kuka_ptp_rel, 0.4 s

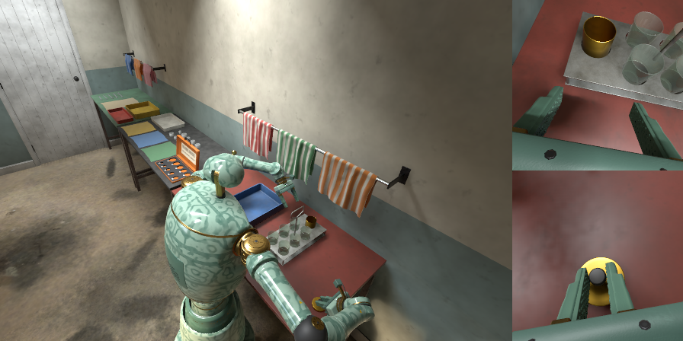R joints 99 104 -113 103 -73 87 -134, 302 -434 35, -1 71 -70, 100 0 -1, 21. L joints 99 30 -95 80 140 -61 -38, 586 30 116, -1 -70 -72, -100 0 1, 80. Torso joints 240. Base. Camera -307 -724 1084, 53 64 -55, 78 -63 2

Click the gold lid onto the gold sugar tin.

R: PTP_REL {A1 -0.01, A2 0.05, A3 0.27, A4 0.17, A5 -0.17, A6 0.01, A7 0.27}
R: GRIP(13.8)
